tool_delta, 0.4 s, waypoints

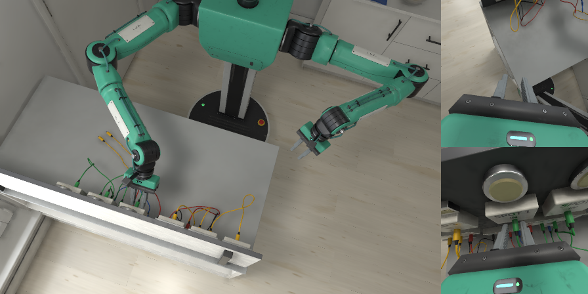R -222 1179 280, -19 78 -60, -95 0 30, 27. L 352 1146 471, -35 92 -17, -61 -9 79, 31. Base. Camera 1468, 5 92 39, 100 -6 0

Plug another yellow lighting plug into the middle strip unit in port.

R486501481500500500500 L499501499500500500500 B500500500
